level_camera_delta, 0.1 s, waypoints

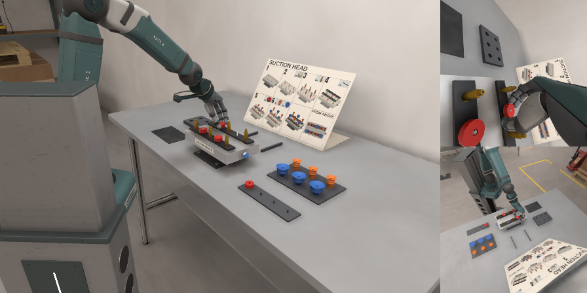R 1 409 1059, 33 94 -12, 34 0 94, 32, tips 15 24 124, 24 71 125, 7 71 125. Base. Camera 511, 0 43 90, 100 1 0

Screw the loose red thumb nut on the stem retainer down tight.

R499500500500501500495t500505500i501500500m500495500 B500500500
